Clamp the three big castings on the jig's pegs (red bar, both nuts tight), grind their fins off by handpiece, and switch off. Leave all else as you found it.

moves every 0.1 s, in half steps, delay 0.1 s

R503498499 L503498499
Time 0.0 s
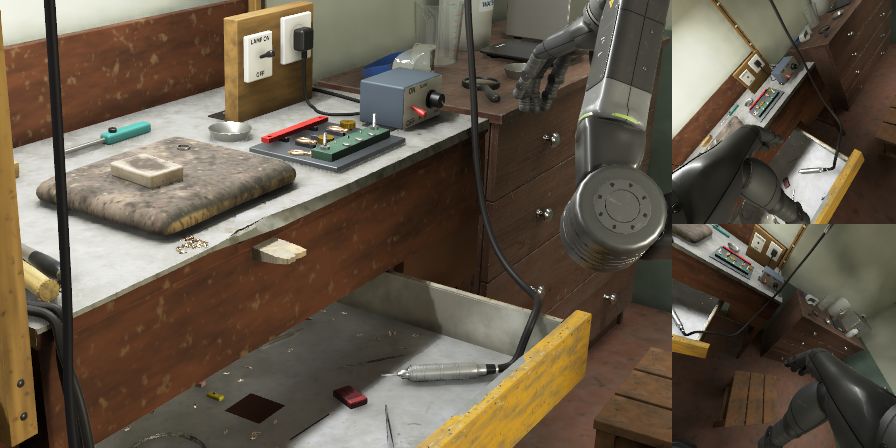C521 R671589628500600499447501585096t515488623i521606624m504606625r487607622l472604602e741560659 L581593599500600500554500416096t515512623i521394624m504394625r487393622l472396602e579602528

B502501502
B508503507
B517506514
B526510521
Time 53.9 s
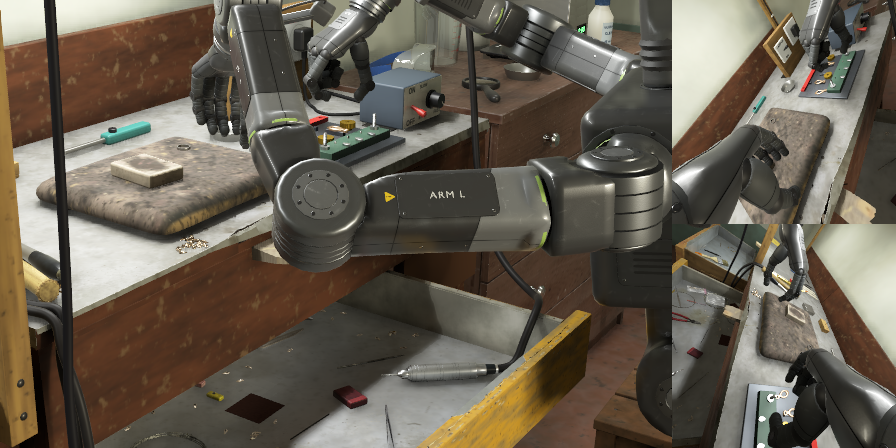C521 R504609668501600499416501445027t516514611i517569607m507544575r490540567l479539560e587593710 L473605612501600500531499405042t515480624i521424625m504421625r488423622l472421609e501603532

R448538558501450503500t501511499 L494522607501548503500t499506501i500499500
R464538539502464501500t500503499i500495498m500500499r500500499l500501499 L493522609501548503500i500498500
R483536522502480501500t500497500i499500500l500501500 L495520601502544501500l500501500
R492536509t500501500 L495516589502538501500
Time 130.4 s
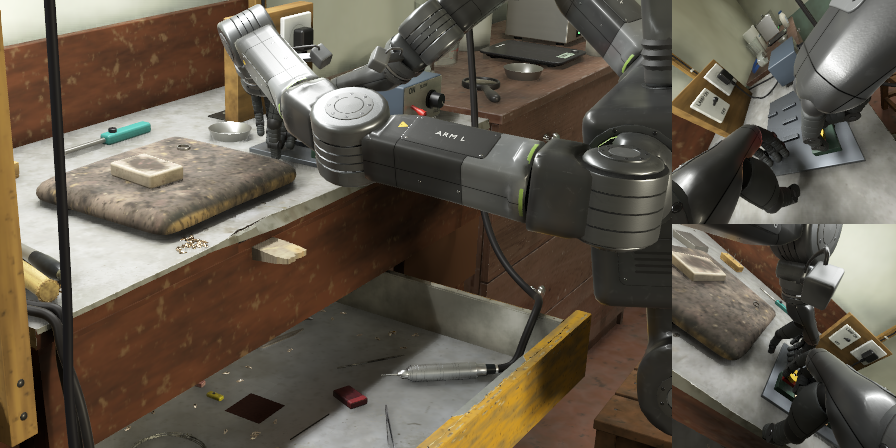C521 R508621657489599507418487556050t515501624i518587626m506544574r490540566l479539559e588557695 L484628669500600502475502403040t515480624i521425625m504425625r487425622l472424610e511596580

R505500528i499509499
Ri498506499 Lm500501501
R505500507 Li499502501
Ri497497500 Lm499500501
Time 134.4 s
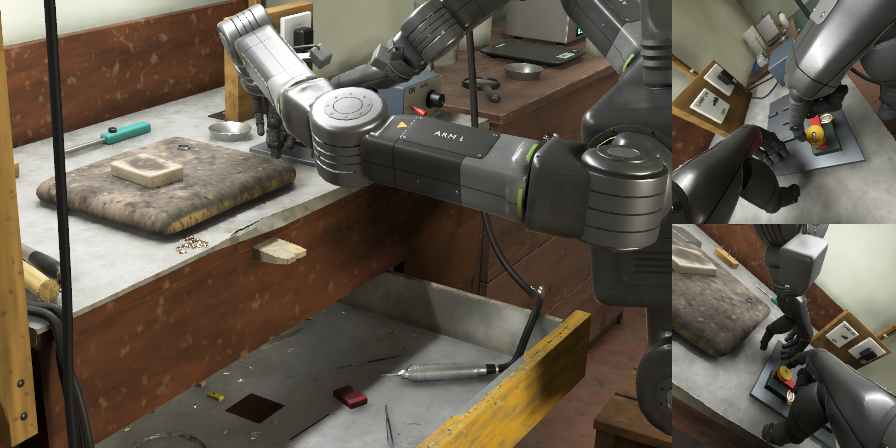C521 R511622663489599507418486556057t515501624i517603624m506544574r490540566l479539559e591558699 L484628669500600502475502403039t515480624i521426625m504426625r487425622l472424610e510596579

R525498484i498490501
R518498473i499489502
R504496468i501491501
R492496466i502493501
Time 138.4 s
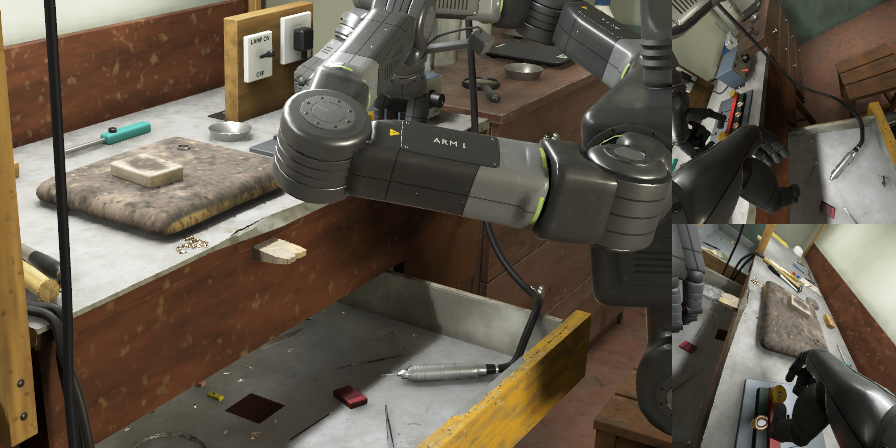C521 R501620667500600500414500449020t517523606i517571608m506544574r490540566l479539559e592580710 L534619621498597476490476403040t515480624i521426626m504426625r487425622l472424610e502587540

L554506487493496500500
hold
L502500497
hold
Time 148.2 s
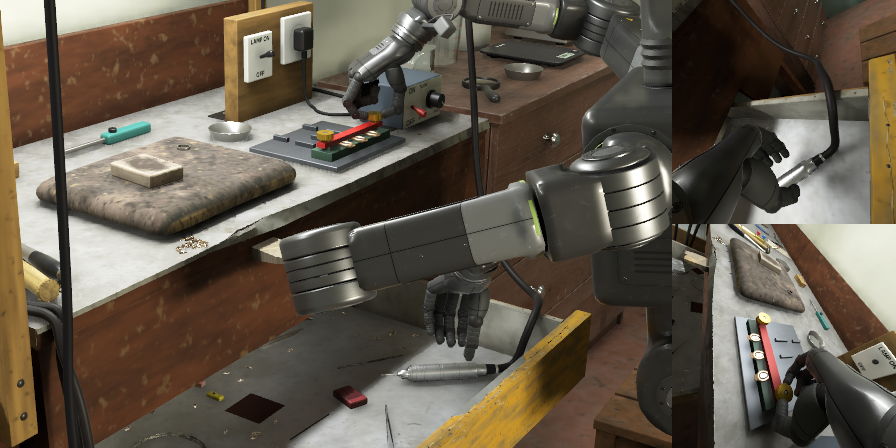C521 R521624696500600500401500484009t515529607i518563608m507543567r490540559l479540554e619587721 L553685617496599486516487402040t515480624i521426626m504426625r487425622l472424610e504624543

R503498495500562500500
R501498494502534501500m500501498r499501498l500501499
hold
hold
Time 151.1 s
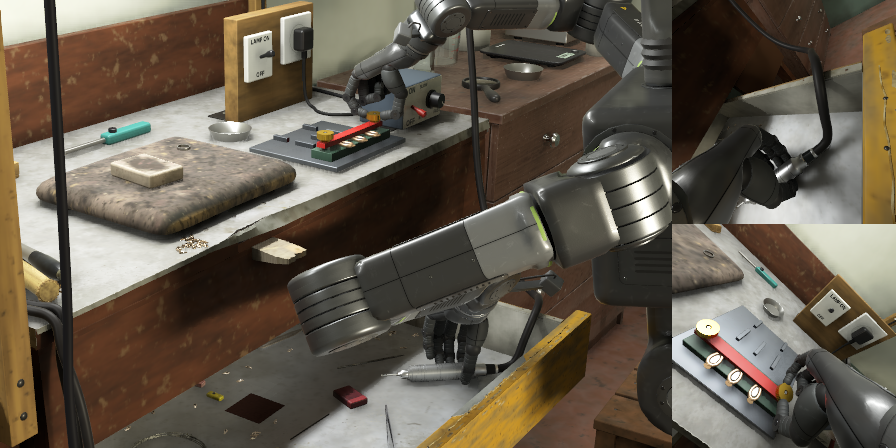C521 R521624696500600501413499549010t515529607i518563609m507545562r490543556l478542550e614581719 L553695617495600495515496401024t515473625i521435626m504435625r487434622l472430610e507633536

Lt500494499i500503499m500501500r500506500l500508500
Lt501482496i500505498m500501499
Lt502473492i500509496m500503498r500503499
Lt502473491i499511496m500505498r501505498
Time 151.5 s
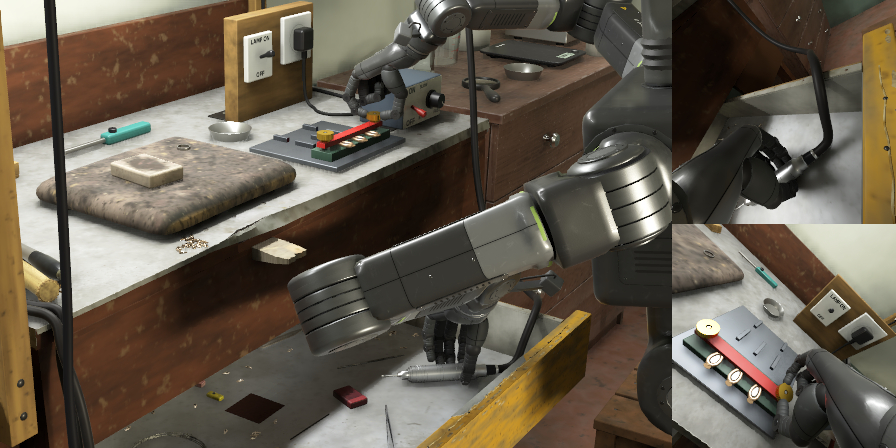C521 R521624696500600501413499549010t515529607i518563609m507545562r490543556l478542550e614581719 L553695617495600495515496401021t515473625i521438626m504437626r487438622l472438610e507633536

Li499514496m500507498r501506498l500502499
Lr501505498
hold
hold
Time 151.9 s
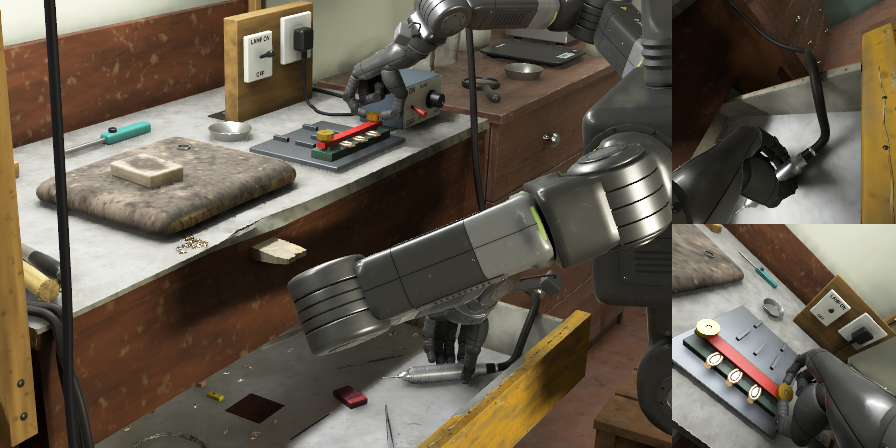C521 R521624696500600501413499549010t515529607i518563609m507545562r490543556l478542550e614581719 L553695617495600495515496401019t516472625i521437626m504437625r487439622l472441609e507633536

R501498498500500500500t509523486
hold
hold
R500498496
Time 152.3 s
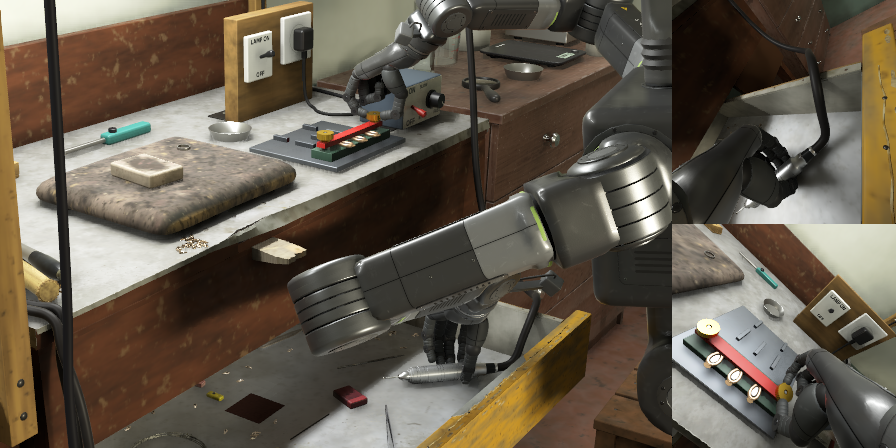C521 R521624696499600500412499548010t516529607i519563609m507545562r490543556l478542550e614582719 L553695617495600495515496401019t516471625i521437626m504437625r488439622l472441609e507633536

R501498498500500500500
hold
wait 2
Rt508523488i504477485 L501496498t500475491i500514495
R500498496t504511495i501488494 L500472500494500499500
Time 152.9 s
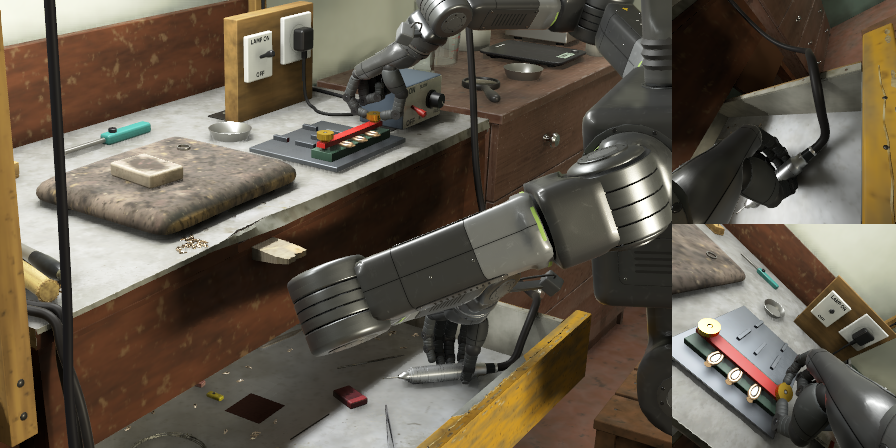C521 R521624696499600500412499547010t516529607i519563609m507545562r490543556l478542550e614582719 L553695617495600495515496401019t516471625i521437626m504437625r488439622l472441609e507633536

R500498493499504497500t500499500i500499500 L501444503488498498500
Ri500501500 L500420504484498496500
R500494496t500498500i500502500 L501410503482500495500e478428538
R504470498t500498500i500503500 L499392502482500492500e478412534
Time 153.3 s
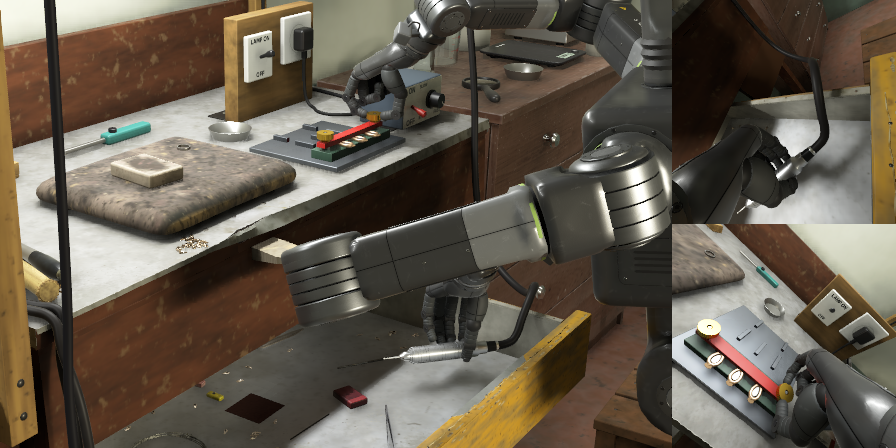C521 R521624696500600500413500549012t515528607i518564609m507545562r490543556l478542550e614581719 L553685617498599487516487402019t516471624i522437626m504437626r488439622l472441609e505627540

R510446503t500496500i500503500 L496376502483502490500e482402527
R531436515500492500500t500492500i499509499m500499505r500499502l500499501 L494366503486508492500e484400512
R558444528500482500500t499488502i498513500m500499506r500498506l501498505 L489366503491514495500e492404502
R579454538500474500500t498485509i497516508m500500506r500499505l501498504 L486366504494518499500e496410495
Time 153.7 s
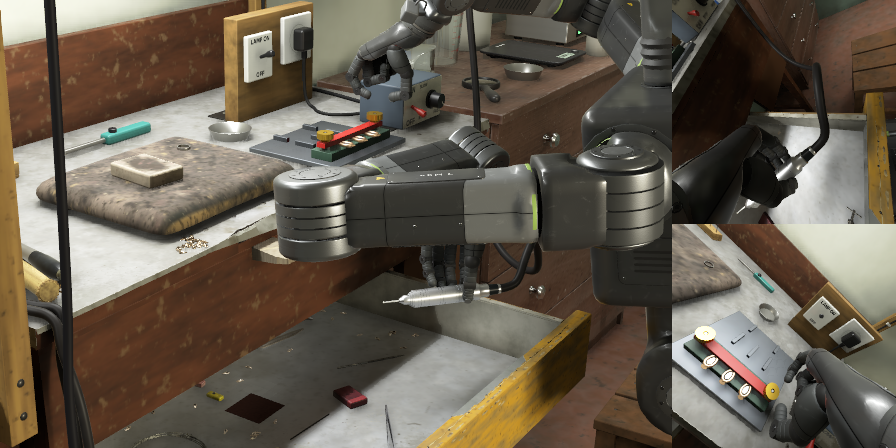C521 R525615698501600500411500546022t516521607i518572609m507544565r490542557l478541551e616579719 L552661617502597476512476404019t516471624i522437626m504437626r488439622l472441609e501609545

R588462543500472500500t499486514i498516516m500500506r500499507l501499506 L485368505496518500500t499475491m501506497e501418494
R583468540500474500500t502483514i499516514m500499505 L483368509496518500500e505424499
R569474532500478500500t503482507i500512507m500499504r500500504l500500504 L481370512498520499500
R540484518501486498500t501486501i500513500r500500502 L479384525503534495500
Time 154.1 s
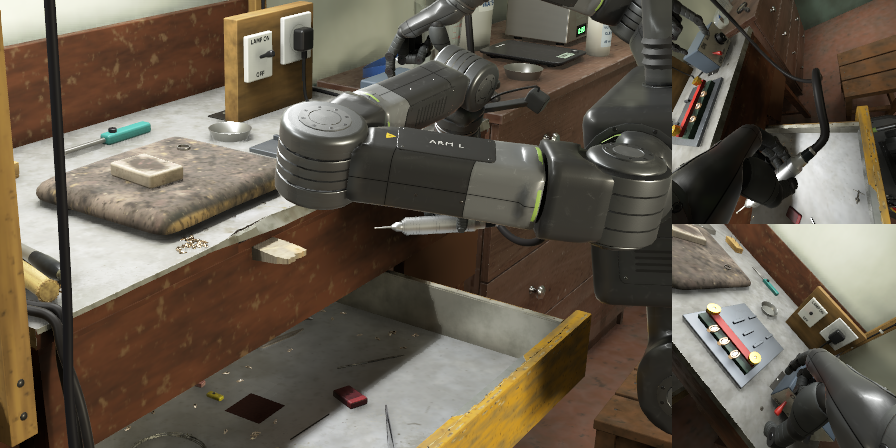C521 R543608707500600500404500527058t516497624i515596625m507543573r490540565l479539558e638584721 L548632619499596473498473404019t516471624i522437626m504437625r488438622l472441609e502589545

R518492505t499492499 L477402540509548489500
Rt499495499 L474430557514560483500
R499498497498500499500 L474452566518568480500
L476470569522572478500
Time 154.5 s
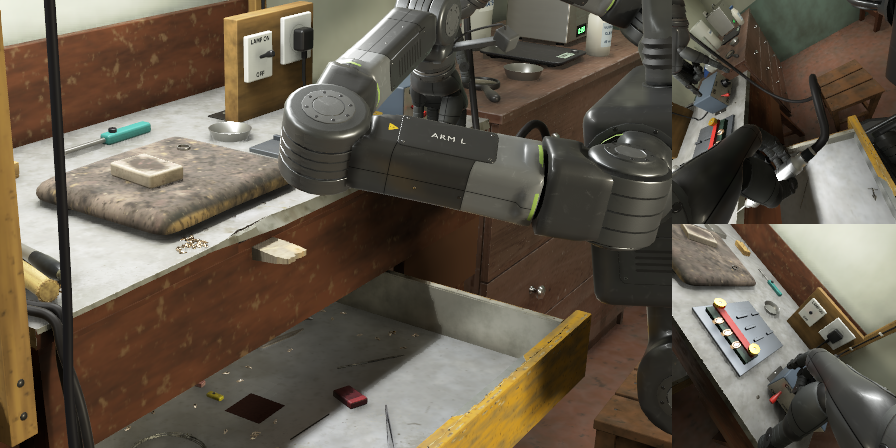C521 R545607708501600500403500525071t515488623i515605624m507543574r490540566l478540560e639585721 L543617630500598481460483410019t516471624i522437626m505437625r488438622l472441609e502590551

L478478570521568480500
L481490561516550484500
L483498550510532490500
L482510543506514497500
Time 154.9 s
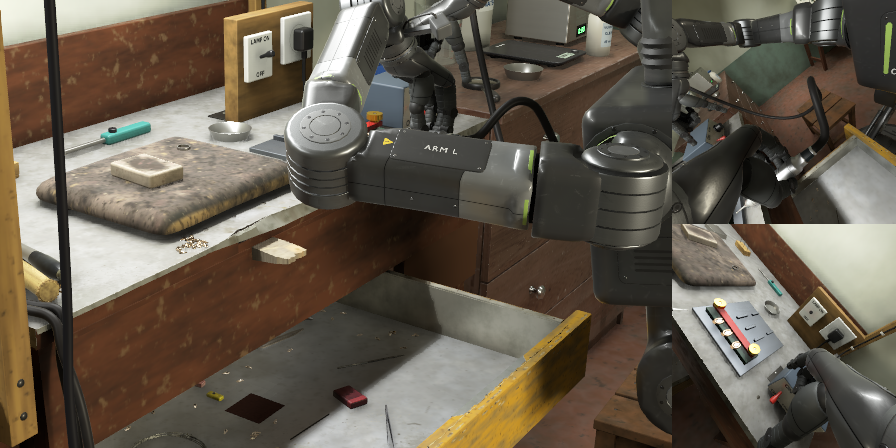C521 R545607708501600500403501525072t515488623i515605624m507543574r490540566l478540560e639585721 L539615643507599491429499430019t516471624i522437626m505437625r488438622l472441609e504598563

L483516538
L488512525
Lt498476491
hold
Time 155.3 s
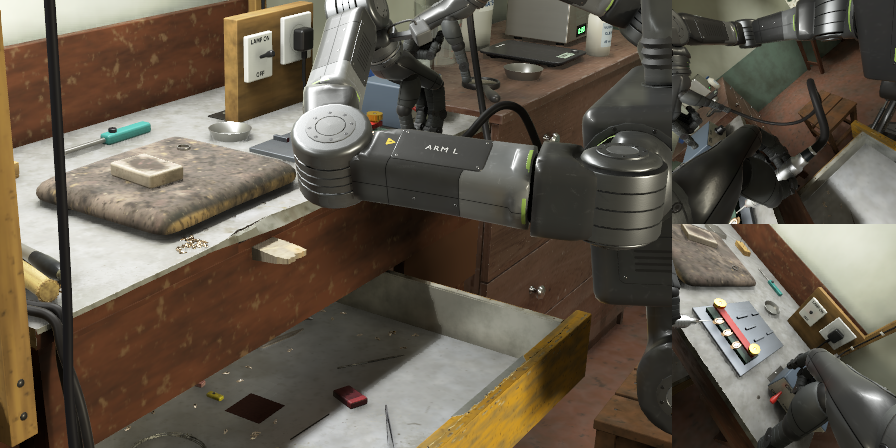C521 R545607708501600500403501525072t515488623i515605624m507543574r490540566l478540560e639585721 L537617649507599492428500431019t516471624i522437626m505437625r488438622l472441609e505599568

hold
L502496497
hold
hold
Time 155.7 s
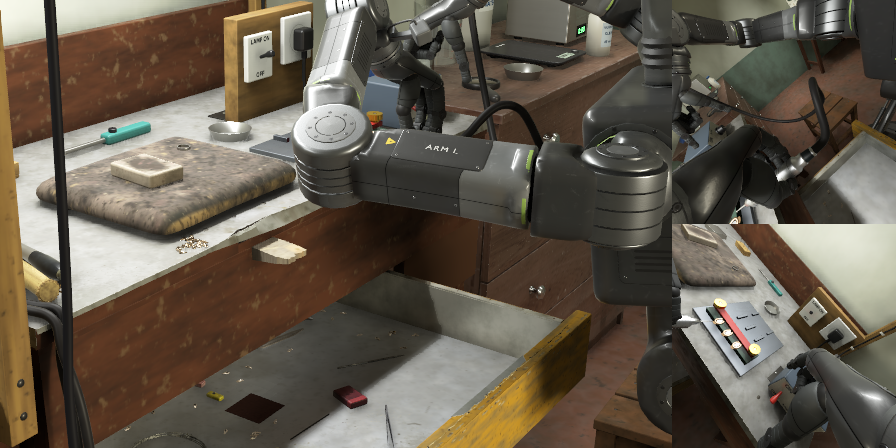C521 R545607708501600500403501525072t515488623i515605624m507543574r490540566l478540560e639585721 L537617649507599492428499431019t515471624i522437626m505437625r488438622l472441609e505599568

L502496497
hold
hold
hold
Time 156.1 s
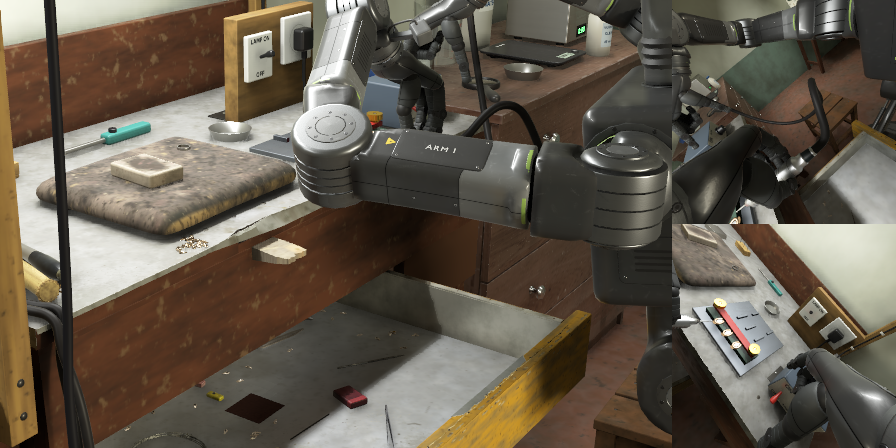C521 R545607708501600500403501525072t515488623i515605624m507543574r490540566l478540560e639585721 L537617649507599492428499431019t515471624i522437626m505437625r488438622l472441609e505599568

hold
Rt521517501i508510497m499498492r500498493l501498495
Rt520527502i509507497
Rt512539502i507507497m499498492r500498494
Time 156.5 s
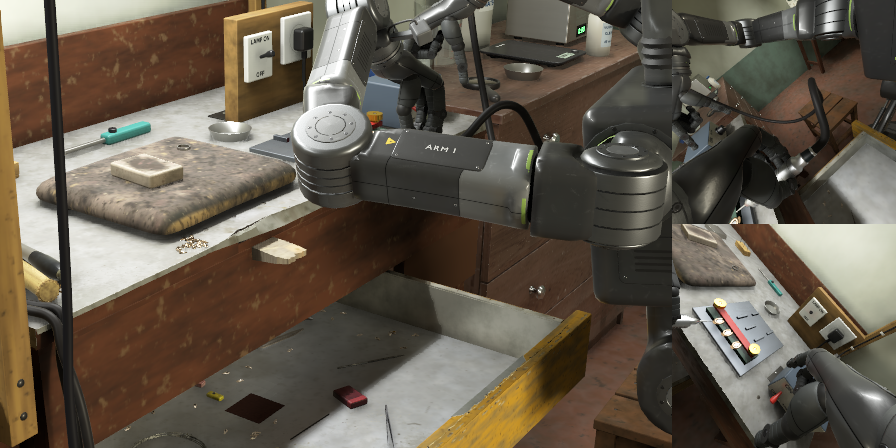C521 R545607708501600500403501525059t532502625i521610622m506542568r490539561l479538556e639585721 L537617649507599492428499431019t515471624i522437626m505437625r488438622l472441609e505599568

Rt502541495i503507496
Rt499543487m500499498
Rt500540481
Rt499534477i501507496
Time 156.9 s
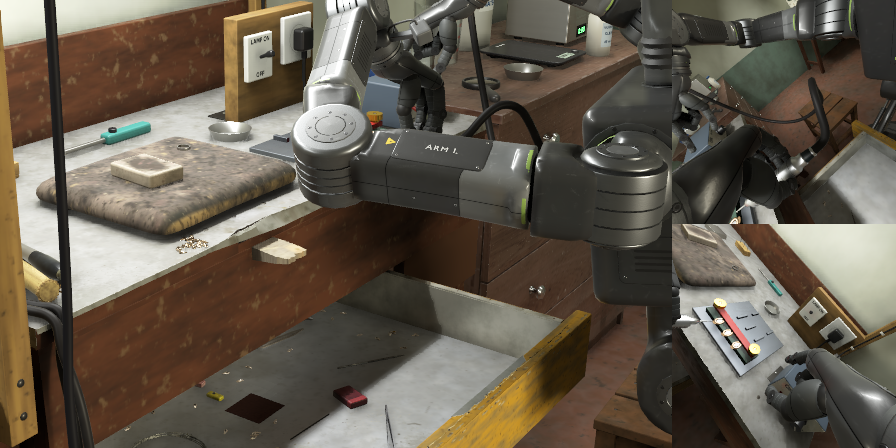C521 R545607708501600500403501525013t533549618i524613621m506541564r490538559l479537554e639585721 L537617649507599492428499431019t515471624i522437626m505437625r488438622l472441609e505599568

Rt500523481i501507496
Ri501507496
Ri501507496
Ri501507496
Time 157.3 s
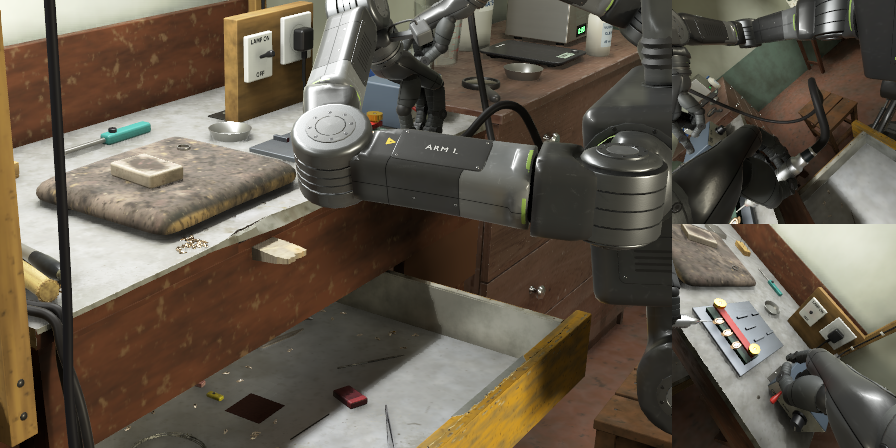C521 R545607708501600500403501525000t533577596i524617619m506540564r490538559l479538554e639585721 L537617649507599492428499431019t515471624i522437626m505437625r488438622l472441609e505599568

Ri500507496
Ri500507495
Ri500507495
Ri501507495
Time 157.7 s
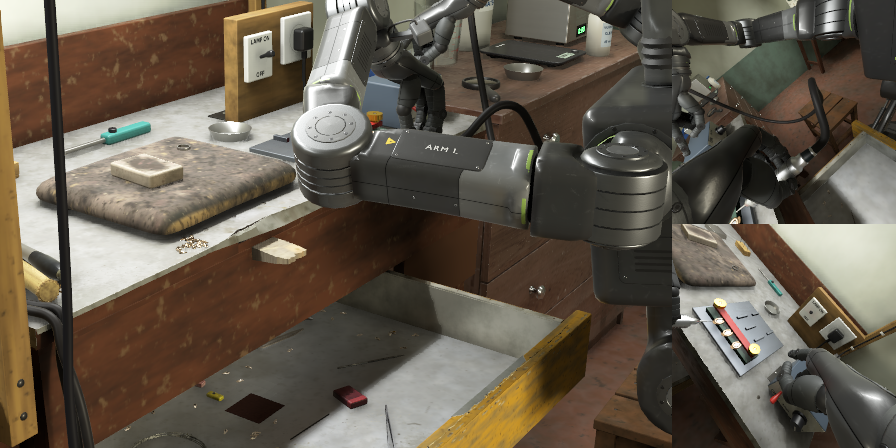C521 R545607708501600500403501525000t533578595i525624615m506540564r490538559l479538554e639585721 L537617649507599492428499431019t515471624i522437626m505437625r488438622l472441609e505599568

R502496497
Ri501506495
Ri501506494
Ri501506494
hold
Ri500506494
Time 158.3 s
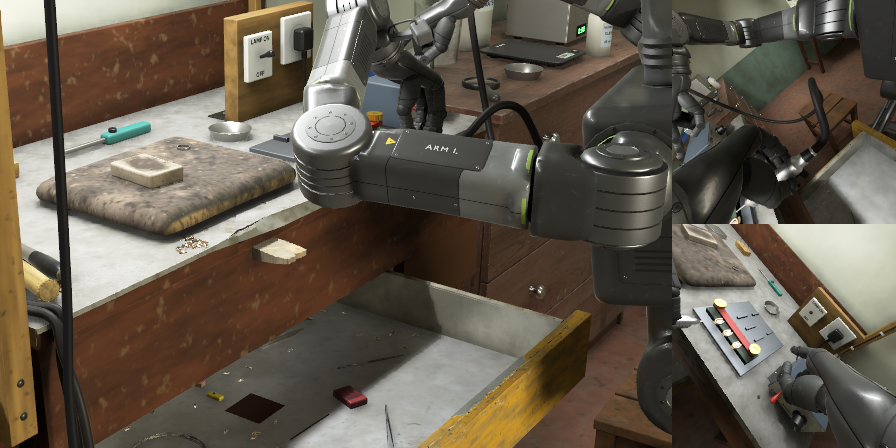C521 R545607708501600500403501525000t533578595i526633609m506540564r490538559l479538554e639585721 L537617649507599492428499431019t515471624i522437626m505437625r488438622l472441609e505599568

R520500489502510501500i500506494
R557504477502526501500i500506494
R592512465502540501500i501506494
R610522457500550500500i501506494
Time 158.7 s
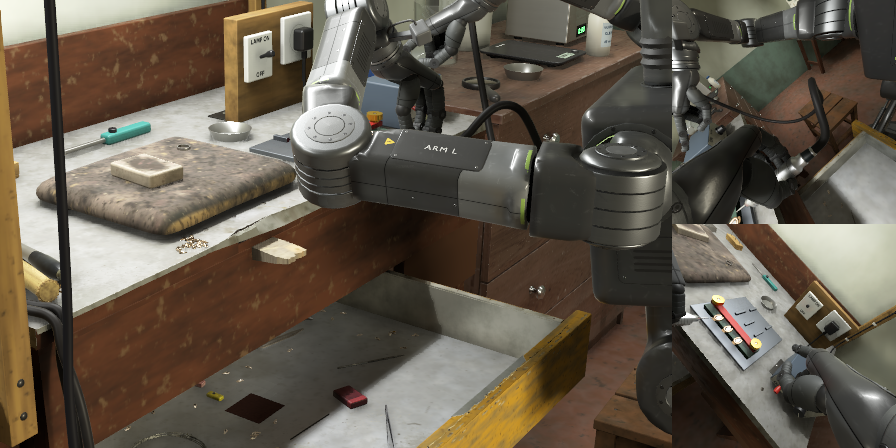C521 R552608706500600500406500535000t533578595i526636605m506540564r490538559l479538554e643586721 L537617649507599492428500431019t515471624i522437626m505437625r488438622l472441609e505599568

R596540461500544500500i501505494
R567562471500530500500i501505493
R535580483i500505494 L499498497
R514590492
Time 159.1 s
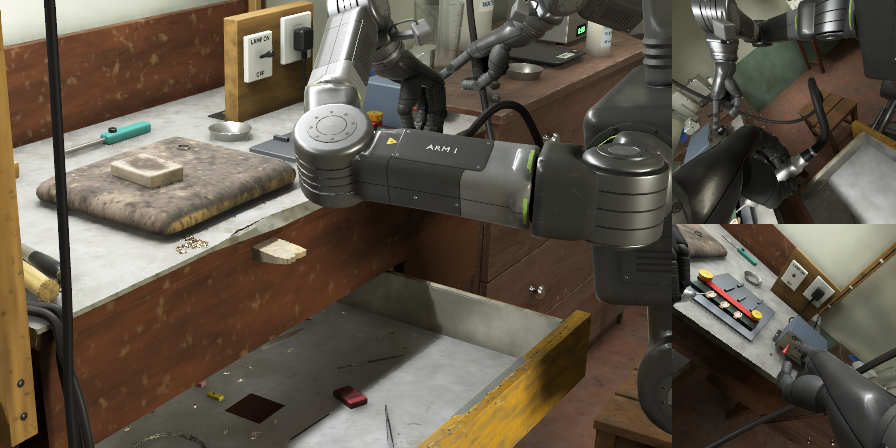C521 R568618700499600500419499558000t533578595i527641600m506540564r490538559l479538554e654593719 L537617649507599492428500431019t515471624i522437626m505437625r488438622l472441609e505599568

R502584497
R496568500i500500499
R487544506
R479522513i500498501
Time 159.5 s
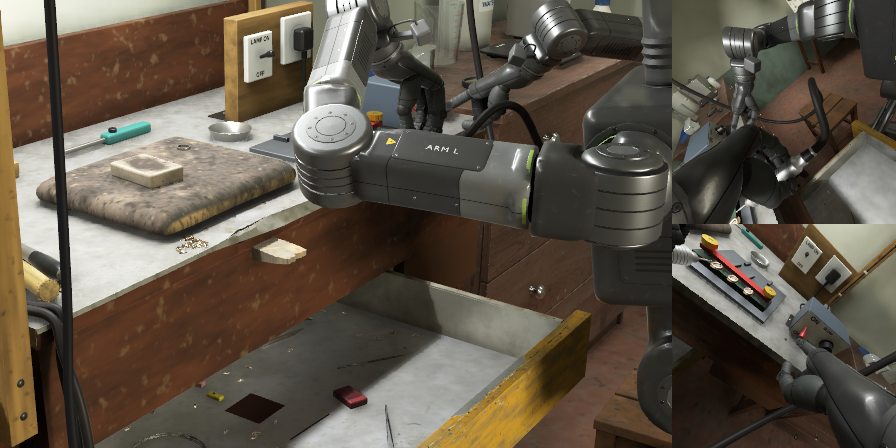C521 R568633700500600500419500558000t533578595i527645596m506540564r490538559l479538554e659598718 L537617649507599492428499431019t515471624i522437626m505437625r488438622l472441609e505599568

R479504513i500499501
R487488506
R498476499
R504472498
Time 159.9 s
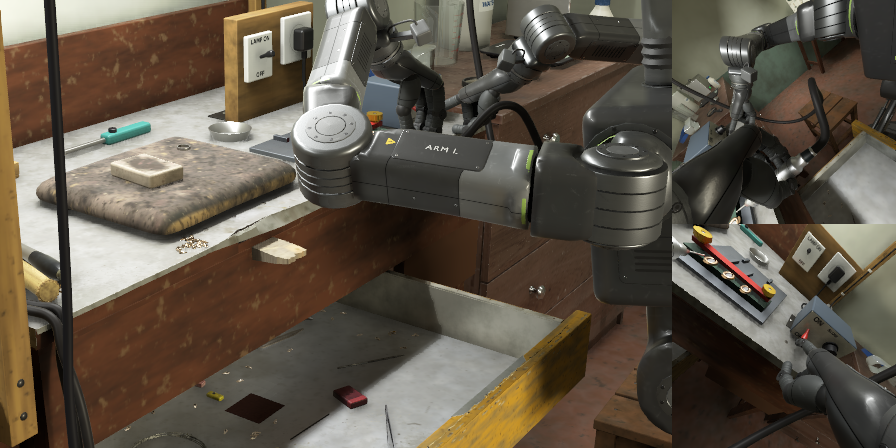C521 R565634702501600500418500558000t533578595i526642598m506540564r490538559l479538554e657597719 L537617649507599492428499431019t515471624i522437626m505437625r488438622l472441609e505599568

R504476498i501502498
hold
R499494497i500503497
hold
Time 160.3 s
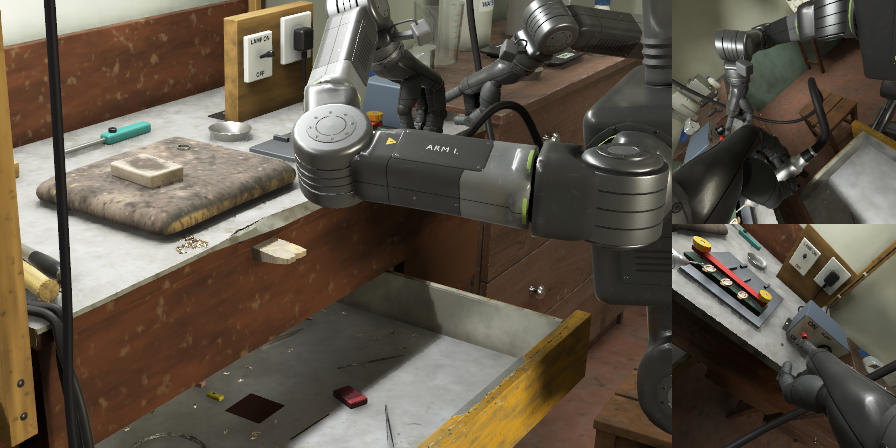C521 R565631702500600500419500558000t533578595i527644596m506540564r490538559l479538554e657597719 L537617649507599492428499431019t515471624i522437626m505437625r488438622l472441609e505599568

Ri499500500
Ri500499501
Ri500499501 Lt500476492
hold
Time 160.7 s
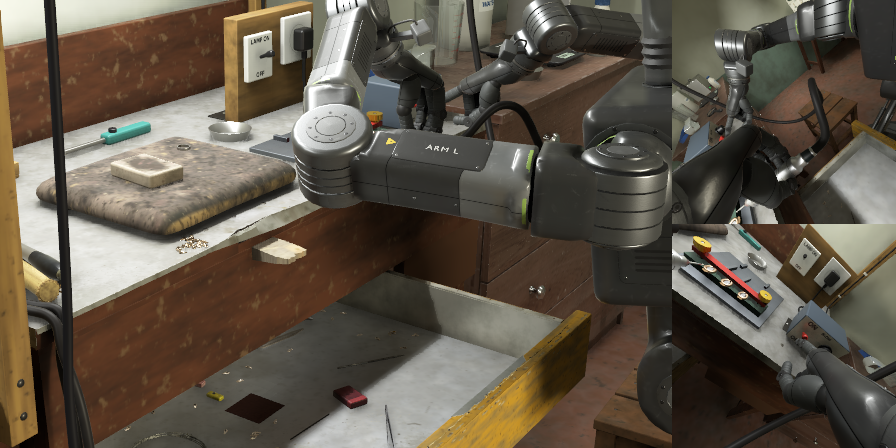C521 R565631702500600500419500558000t533578595i527644596m506540564r490538559l479538554e656597719 L537617649507599492428499431019t515471624i522437626m505437625r488438622l472441609e505599568

R508492493 L495500497
R518484485 L484504500501502498500
R522470482 L479508500
R517456487 L487506499
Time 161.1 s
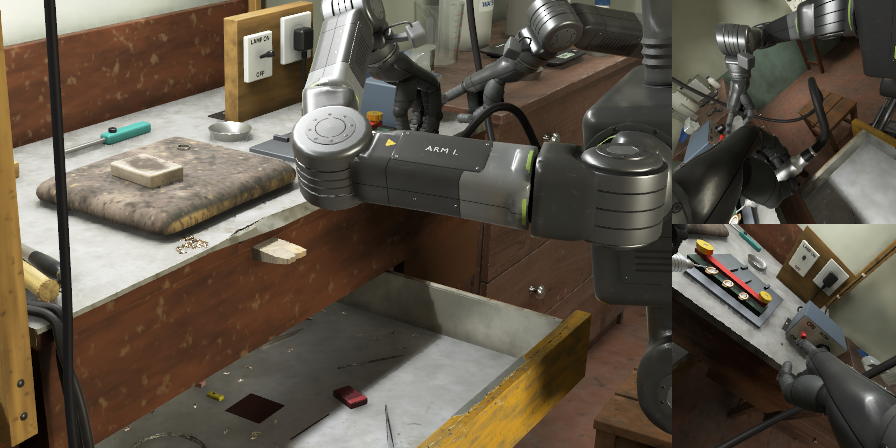C521 R567629700500600500419500558000t533578595i527644596m506540564r490538559l479538554e657597719 L535618649507599492427500431019t515471624i522437626m505437625r488438622l472441609e505600568

R505448496 L497506498e498496499
R493452508500496500500 L501504498
R486468517500490500500 L502504497
R481482526500486500500 L500504496
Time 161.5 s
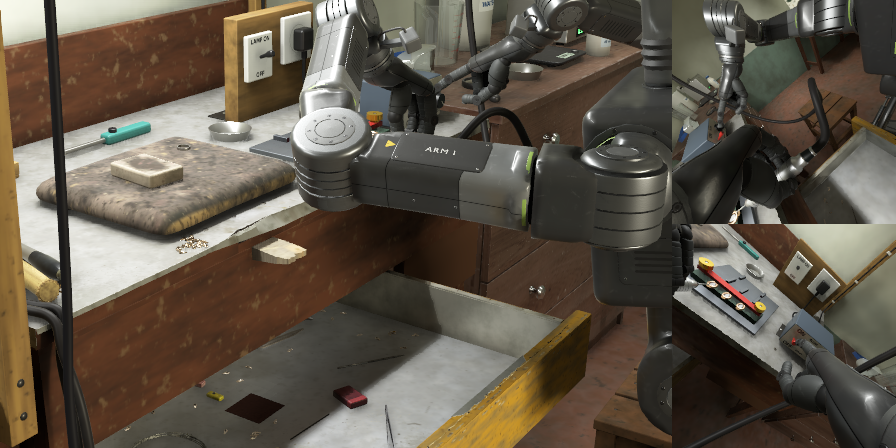C521 R567620701500600500417500556000t533578595i527644596m506540564r490538559l479538554e656595719 L534620649507599492427500432019t515471624i522437626m505437625r488438622l472441609e505600567

R483494522500488500500 L502506497
R490498513 L502508497
L503508495
hold
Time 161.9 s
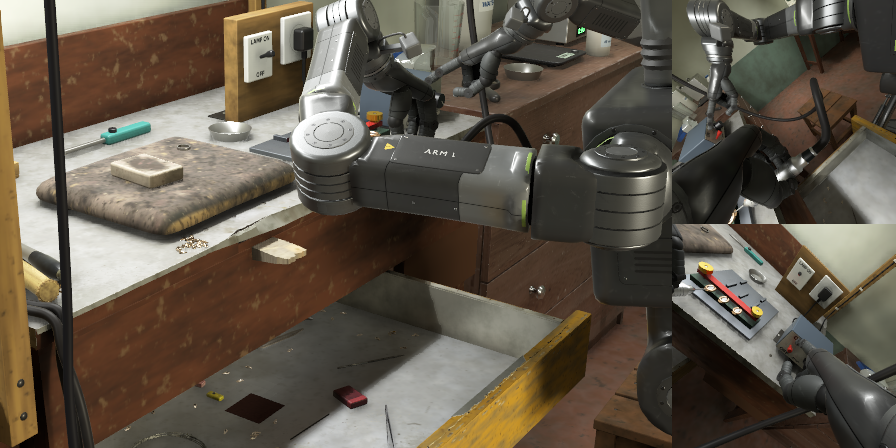C521 R565620705500600500414500551000t533578595i527644596m506540564r490538559l479538554e656596719 L534622649507599492427500432019t515472624i522437626m505437625r488438622l472441609e505601566

hold
L501498498
hold
hold
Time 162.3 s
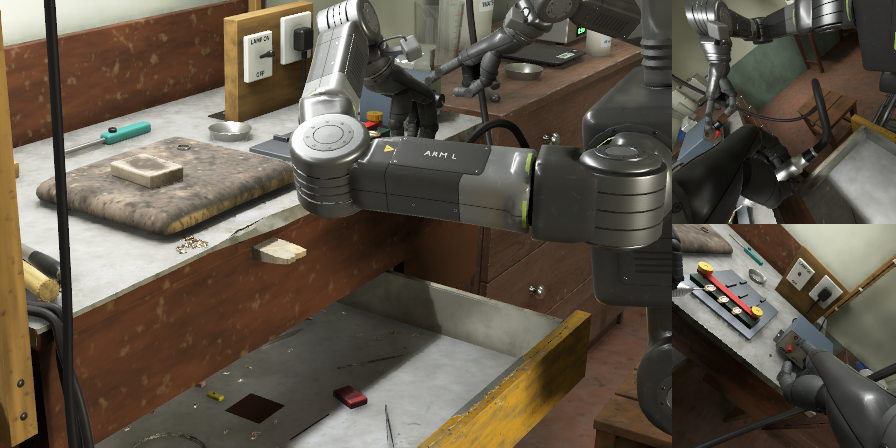C521 R565620705500600500414500551000t533578595i527644596m506540564r490538559l479538554e656596719 L534623649507599492427500432019t515472624i522437626m505437625r488438622l472441609e505602566

L502498497
hold
hold
hold
